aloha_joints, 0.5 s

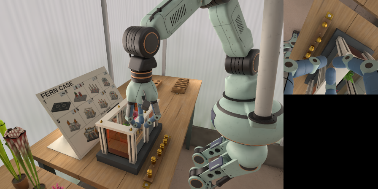R joints -60 32 84 -10 60 65, 276 482 202, 2 0 -100, 100 0 2, 11, tips 0 -15 143, 11 6 142, -11 7 142. Torso joints 250. Base. Camera 99 879 504, 37 -83 -42, -92 -40 -2
[-1.048, 0.552, 1.458, -0.177, 1.054, 1.132, 0.08, 0.000, -0.015, 0.143, 0.011, 0.006, 0.142, -0.011, 0.007, 0.142, 0.250, 0.000, 0.000, 0.000]

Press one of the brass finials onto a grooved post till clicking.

[-1.097, 0.713, 1.510, -0.191, 0.854, 1.214, 0.20, 0.000, -0.022, 0.147, 0.019, 0.011, 0.146, -0.019, 0.011, 0.146, 0.250, 0.000, 0.000, 0.000]
